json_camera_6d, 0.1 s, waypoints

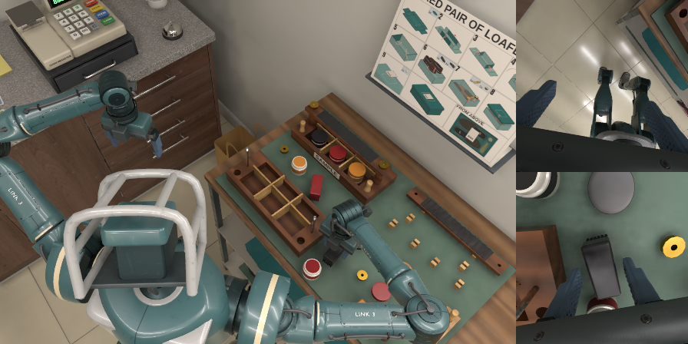R 225 220 1282, 1 55 84, 75 54 -37, 52. L -309 -65 1135, 1 55 83, 96 23 -16, 110. Base. Camera 1254, 0 -55 -83
{"right": {"position": [0.225, 0.220, 1.282], "rotation": [0.658, -0.634, 0.405, 0.753, 0.544, -0.371], "gripper": 0.052}, "left": {"position": [-0.309, -0.065, 1.135], "rotation": [0.282, -0.802, 0.527, 0.959, 0.233, -0.160], "gripper": 0.110}, "base": [0.000, 0.000, 0.000]}

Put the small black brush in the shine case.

{"right": {"position": [0.225, 0.220, 1.282], "rotation": [0.665, -0.626, 0.406, 0.747, 0.554, -0.369], "gripper": 0.012}, "left": {"position": [-0.309, -0.065, 1.135], "rotation": [0.282, -0.802, 0.527, 0.959, 0.233, -0.160], "gripper": 0.110}, "base": [0.000, 0.000, 0.000]}
